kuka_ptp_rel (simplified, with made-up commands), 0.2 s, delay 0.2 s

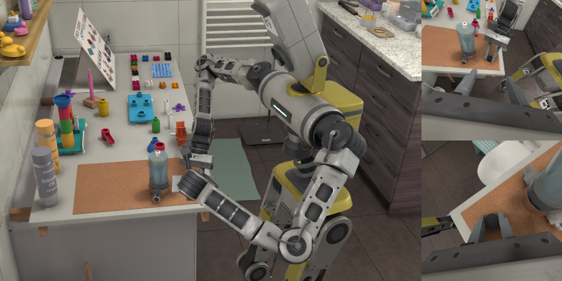R joints 55 75 -96 134 -140 36 23, 320 -171 18, 35 46 -82, 80 -60 0, 28. L joints 44 26 -40 100 -82 88 -55, 384 5 172, -31 -76 -58, -93 38 0, 64. Torso joints 461. Base. Camera 809 1097 1015, -34 -79 -51, -92 39 2

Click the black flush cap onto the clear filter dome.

R: PTP_REL {A1 1.72, A2 1.18, A3 1.29, A4 2.45, A5 2.65, A6 2.26, A7 -0.22}
R: GRIP(18.0)
L: PTP_REL {A1 -0.02, A2 0.03, A3 0.02, A4 0.05, A5 0.01, A6 -0.01, A7 0.00}
